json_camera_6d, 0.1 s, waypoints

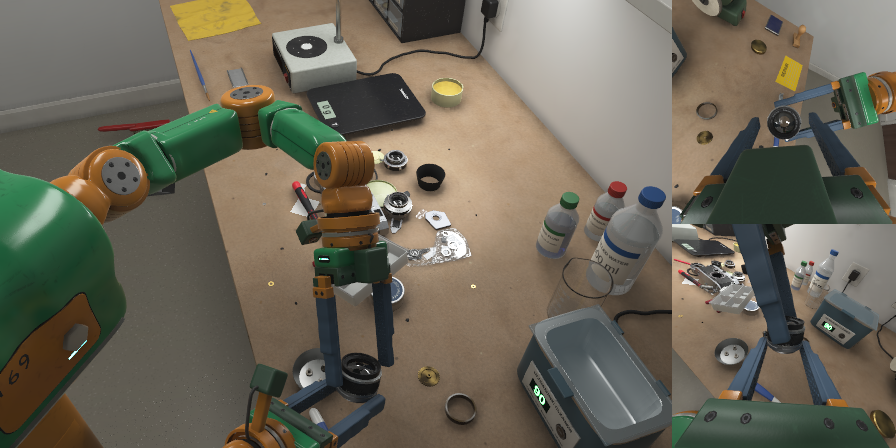R 21 196 695, 59 -16 79, 79 31 -53, 47. L 28 160 685, 9 99 6, -73 11 -67, 72. Camera 783, 0 -68 -74
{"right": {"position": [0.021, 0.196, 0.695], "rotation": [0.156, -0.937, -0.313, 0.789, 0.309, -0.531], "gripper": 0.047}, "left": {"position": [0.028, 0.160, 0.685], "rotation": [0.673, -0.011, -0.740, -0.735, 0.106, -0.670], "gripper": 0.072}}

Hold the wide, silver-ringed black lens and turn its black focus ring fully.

{"right": {"position": [0.021, 0.196, 0.694], "rotation": [0.156, -0.938, -0.310, 0.789, 0.307, -0.532], "gripper": 0.037}, "left": {"position": [0.029, 0.158, 0.684], "rotation": [0.548, 0.030, -0.836, -0.835, 0.066, -0.546], "gripper": 0.072}}
